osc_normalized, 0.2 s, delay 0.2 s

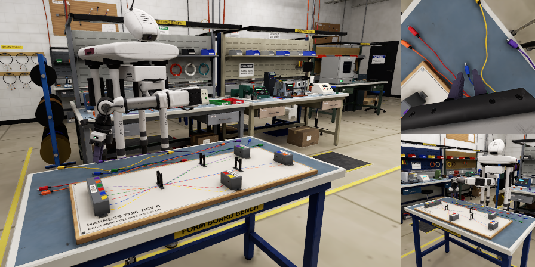R 443 -417 72, -17 -19 -97, -72 69 -1, 21. Base. Camera 1488 -805 437, -71 66 -25, 68 73 -1

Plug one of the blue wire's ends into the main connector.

[0.015, -0.011, -0.113, 0.000, 0.000, 0.000, 0.62, 0.000, 0.000, 0.000]
